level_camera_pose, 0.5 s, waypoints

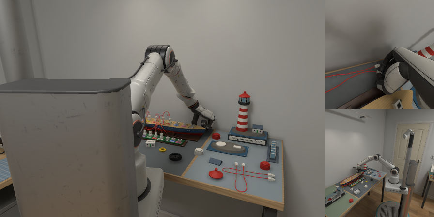R 222 536 1275, -7 99 9, 96 4 28, 0, tips 25 53 154, 26 82 156, 9 62 95, -14 58 85, -30 57 77. Base. Camera 534, -1 29 96, 100 2 0
R556634569493599509596504528000t500500500i500500500m500500500r500500500l500500500 B500500500

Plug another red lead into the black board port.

R556632569493599510596504527000t500505498i501494498m500502494r499503494l500502496 B500501500
